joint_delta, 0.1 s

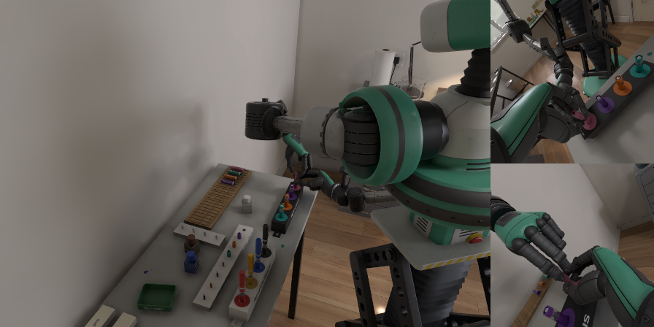R joints 26 9 -75 74 111 40 7, 467 162 73, 45 87 -21, 89 -46 1, 7, tips 16 33 124, 26 54 125, 8 56 125, -11 43 56, -22 41 51. L joints 79 32 -98 60 122 -86 -116, 472 167 109, -1 0 -100, 75 66 0, 20, tips 15 -29 124, 24 -64 125, 6 -64 125, -10 -40 66, -21 -39 59. Torso joints 323. Base. Camera -552 608 840, 82 -20 -54, -24 -97 0

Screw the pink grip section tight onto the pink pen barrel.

R500500500501497501503493t504529488i493481490m498491496r500500500l501499501 L490622509648518695751501t500500500i500500500m500500500r500500500l500500500 B500500500
